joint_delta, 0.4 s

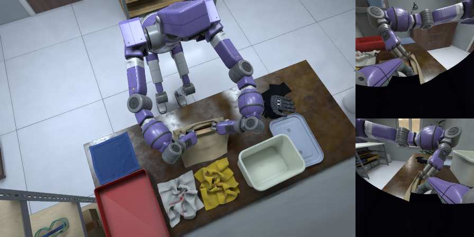R joints 111 17 -57 41 106 -105 -50, 567 -83 50, -50 2 -86, 3 100 0, 20, tips 15 29 124, 24 65 125, 6 64 125, -10 40 66. L joints 113 19 -63 41 111 -104 -52, 566 97 49, -51 -1 -86, -3 100 1, 20, tips 15 -29 124, 23 -64 126, 6 -64 125, -10 -41 66. Torso joints 265. Base. Camera 883 -234 1200, -33 11 -94, 33 94 0

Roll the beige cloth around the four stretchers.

R508497499494493504492502t500499500i500501500m500501500r500500500 L509495501488493503489502t500500500i500499500m500499500r500500500 B500500500
